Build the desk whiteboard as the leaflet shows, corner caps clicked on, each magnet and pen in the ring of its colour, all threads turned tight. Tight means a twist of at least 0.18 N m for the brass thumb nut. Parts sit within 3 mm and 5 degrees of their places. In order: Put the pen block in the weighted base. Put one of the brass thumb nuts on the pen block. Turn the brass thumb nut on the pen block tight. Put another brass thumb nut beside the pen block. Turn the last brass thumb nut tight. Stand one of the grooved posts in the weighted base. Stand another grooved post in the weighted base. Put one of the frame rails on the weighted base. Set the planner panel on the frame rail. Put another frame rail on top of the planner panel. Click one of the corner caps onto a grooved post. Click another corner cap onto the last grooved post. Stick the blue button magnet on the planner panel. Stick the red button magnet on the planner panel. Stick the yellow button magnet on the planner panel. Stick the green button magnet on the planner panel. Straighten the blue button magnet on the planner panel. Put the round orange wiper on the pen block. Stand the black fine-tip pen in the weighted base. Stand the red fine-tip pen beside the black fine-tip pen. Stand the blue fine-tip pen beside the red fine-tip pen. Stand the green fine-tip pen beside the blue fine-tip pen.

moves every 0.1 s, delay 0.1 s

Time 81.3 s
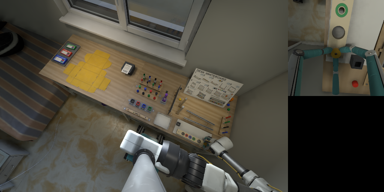C568 R635799256500600500577500564020t500484699i514508699m485508699e637659193

R499498499500519500500
R499498499500520500500
R499498500500519500500t500509497i485495495m512491495
R499498500500513500500t500507498i487496496m509492496
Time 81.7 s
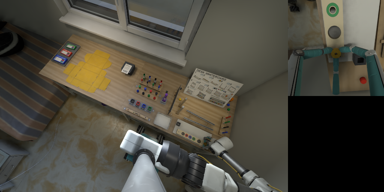C568 R635799256500600500589500546020t500483699i515508699m486508699e637659193

R498498500500507499500t500508498i486496496m510492496
Rt500510497i485495495m512491495
R498498499t500512496i483495494m513490494
Ri482494494m514489494
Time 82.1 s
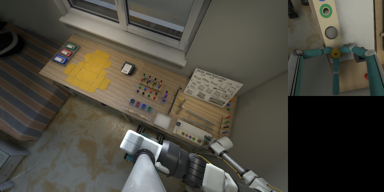C568 R635799256500600500594499535021t500483699i515507699m486508699e637660193

R499498499500501500500
R499498500500506500500
R499498500500513500500
R499498500500518500500
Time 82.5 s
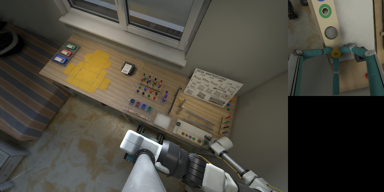C568 R635799256500600500595499532020t500483698i515507699m486508699e637660193

R499498499500520500500
R499498499500520500500
R499498499500518500500
R499498500500513500500
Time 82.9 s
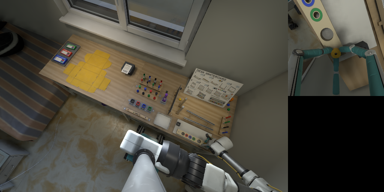C568 R635799256500600500600500507020t500483699i515507699m486509699e637660193

Ri481496493m513488494
hold
hold
R499498499501503500500t501515495i477494492m516485492
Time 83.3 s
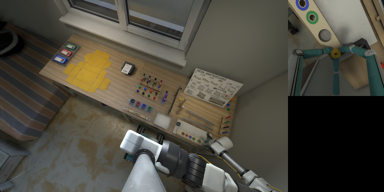C568 R635799256500600500600500502020t500483699i515507699m486509699e637660193

R498498499501506500500t501524491i466487485m528478486
R498498499500509500500t501528488i461485481m533476482
R499498500500510500500m533475482
R499498500500510500500m532475482
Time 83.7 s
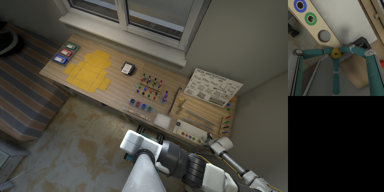C568 R635799256500600500600500495019t500484698i515507699m487509699e637659193

R499498500500509500500t501527489i460484481
R499498500500507500500
hold
hold
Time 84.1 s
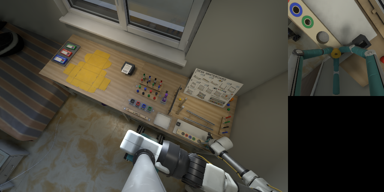C568 R635799256500600500599500486019t500484698i514507699m487509699e637660193

hold
R499498500500503500500t501527489i460486481m532474482
R499498500500505500500
R499498500500507500500
R499498499500508500500
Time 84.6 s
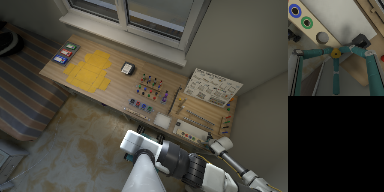C568 R635799256500600500599500483019t500484698i514507699m487509699e637660193

R499498499500508500500
R499498500500508500500t501527489m531473481
hold
hold
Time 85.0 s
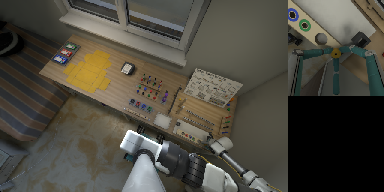C568 R635799256500600500597500475019t500484698i514507699m487509699e637660193

hold
hold
R499498499500504500500
R499498499500507500500t501527489i459487480m531472481
R499498499500510500500
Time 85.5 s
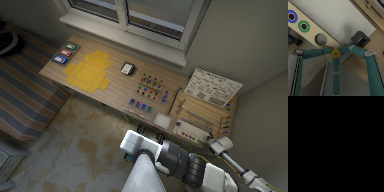C568 R635799256500600500596500472019t500484698i514507699m487508699e637660193

R499498500500510500500
R499498500500510500500
R499498500500510500500
hold
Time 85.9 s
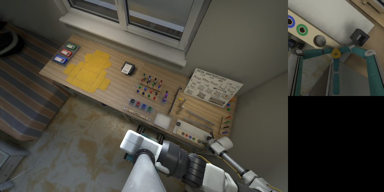C568 R635799256500600500592500462019t500484698i514507699m487509699e637660193

hold
hold
hold
R499498499500504499500
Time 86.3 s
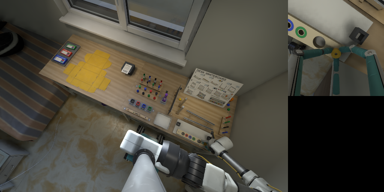C568 R635799256500600500590500457019t500484698i514507699m487509699e637660193

R499498499500507499500t501527489i458488480m530471481
R499498499500509500500
R499498500500510500500
R499498500501510500500
